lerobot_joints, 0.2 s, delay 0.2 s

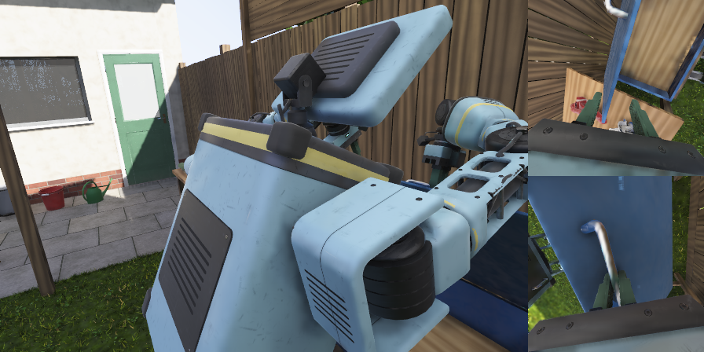R joints 129 4 -90 57 113 -106 -33, 534 -19 479, -25 0 -97, 97 -1 -25, 12. L joints 133 51 -77 126 89 -98 -13, 453 206 533, 44 0 -90, -90 -4 -44, 50. Torso joints 421. Base. Camera -224 -472 776, 45 85 -28, 87 -48 -6
{"right_j1.pos": 128.5, "right_j2.pos": 4.1, "right_j3.pos": -90.4, "right_j4.pos": 57.4, "right_j5.pos": 113.3, "right_j6.pos": -106.3, "right_j7.pos": -33.0, "right_grip.pos": 11, "left_j1.pos": 132.5, "left_j2.pos": 50.6, "left_j3.pos": -77.3, "left_j4.pos": 125.6, "left_j5.pos": 88.9, "left_j6.pos": -98.1, "left_j7.pos": -13.2, "left_grip.pos": 45, "t1.pos": 421.1, "forward.pos": 0.0, "left.pos": 0.0, "turn_left.pos": 0.0}

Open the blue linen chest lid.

{"right_j1.pos": 128.5, "right_j2.pos": 4.0, "right_j3.pos": -90.4, "right_j4.pos": 57.3, "right_j5.pos": 113.1, "right_j6.pos": -106.2, "right_j7.pos": -33.1, "right_grip.pos": 0, "left_j1.pos": 128.0, "left_j2.pos": 51.0, "left_j3.pos": -79.9, "left_j4.pos": 126.4, "left_j5.pos": 79.8, "left_j6.pos": -93.6, "left_j7.pos": -16.3, "left_grip.pos": 43, "t1.pos": 421.1, "forward.pos": 0.0, "left.pos": 0.0, "turn_left.pos": 0.0}
